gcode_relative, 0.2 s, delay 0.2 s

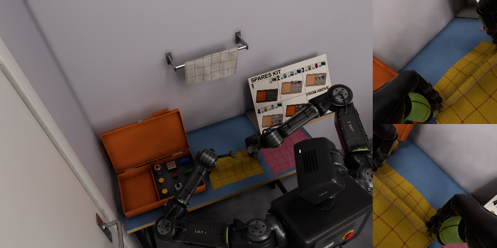R 433 -17 51, 1 4 -100, 100 5 2, 0, tips 15 38 125, 22 50 126, 4 49 126, -13 47 121, -28 49 109. L 464 169 51, -1 -3 -100, -94 34 0, 0, tips 15 -38 125, 21 -52 126, 4 -51 125, -12 -47 122, -28 -49 109. Base. Camera -305 486 1152, 69 -21 -69, -42 -89 -15

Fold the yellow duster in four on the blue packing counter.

G4 P0
